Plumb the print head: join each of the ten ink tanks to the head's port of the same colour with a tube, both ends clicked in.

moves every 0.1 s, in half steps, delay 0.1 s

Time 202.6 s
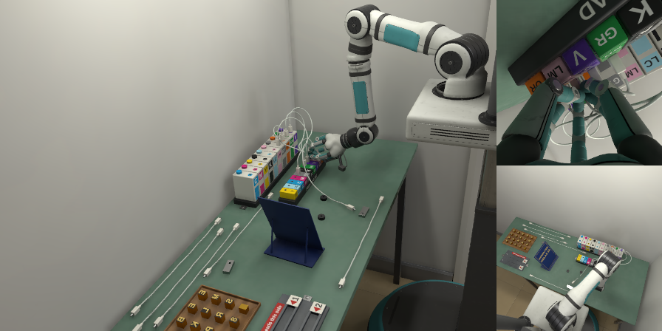C530 R543733666422547541458412521002t500500635i512499647m509510643r491510643l489499648e588602644

R510522493496500496500l534508472
Rr517479481
hold
hold
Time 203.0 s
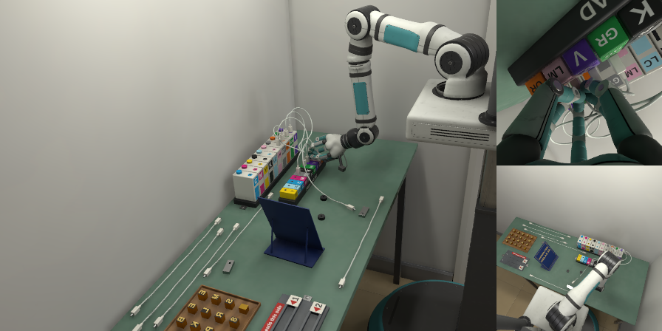C530 R543733666422547541458411521002t500501635i512499648m509510643r491510644l489499648e588602645

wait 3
R504512496493500486500m483480482
R500502500489500479500i467508472
R496494502l534509472
R494490505i473507481m487485488r513484487l527508481
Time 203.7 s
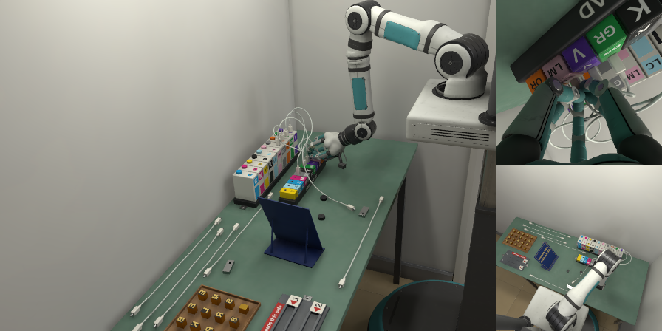C530 R542732666426554539452416524001t500499636i512498648m509509643r491509643l489497648e588597643

R496492504498500496500t500501500i490504495m496496497r504495497l510504495
Ri500501500m501502501r499502501l500501500
Rt500500499i500501499m501502500r499502500l500501499
Ri500501499m501502500r499502500l500501499
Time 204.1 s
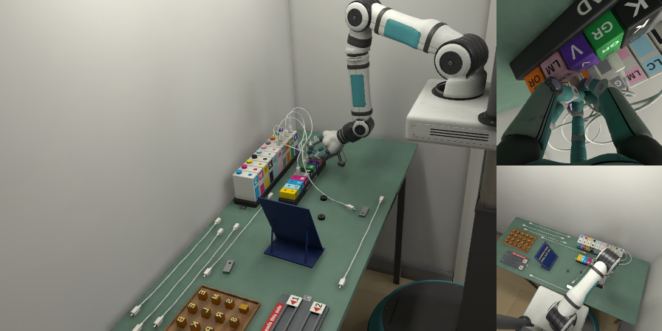C530 R542732666427556539450417525002t500499636i513496649m510509643r491508644l487496649e588595642

Rt500499500i500501499m501502500r499502500l500501499
Rt500498500i501502499m501503500r499503500l499501499
Rt500499501m501503501l499502499
R500494500m500503501
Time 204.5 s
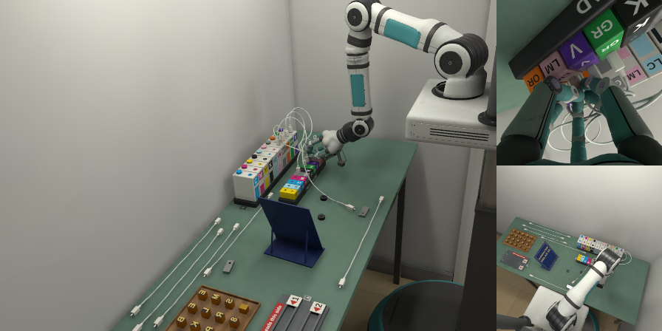C530 R542731666427556539450417525005t500498635i514496648m511511643r490511643l487496648e588594642

R511488495t500499501i501503499l498502499
R523480488t500498500i502502499m501503500l497502499
R541468479t500492504i505499499m503505501r498503501l495499499
R548462476t500488507i506496500m503505502r498504502l494497500
